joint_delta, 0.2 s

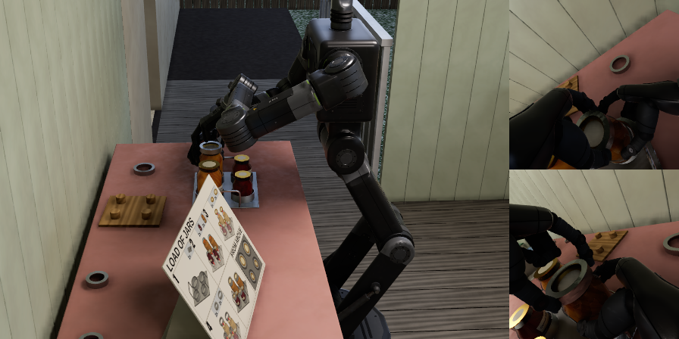R joints 12 37 -32 92 107 -46 -5, 386 -78 77, -34 85 -41, 93 37 0, 70, tips 15 10 125, 24 96 125, 6 95 125, -11 42 56, -22 41 51. L joints 63 5 -89 105 27 -105 101, 382 -71 131, 0 0 -100, -99 -15 0, 62, tips 16 -12 125, 24 -87 126, 6 -91 125, -10 -40 63, -21 -39 57. Torso joints 392. Base. Camera 354 1930 1026, -5 -90 -44, -100 5 1

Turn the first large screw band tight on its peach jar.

R499500499501499500501485t502526496i499485501m500484499r500500500l501499501 L506517494516502532466484t502460489i498524497m500527495r500500498l500500498 B500500500
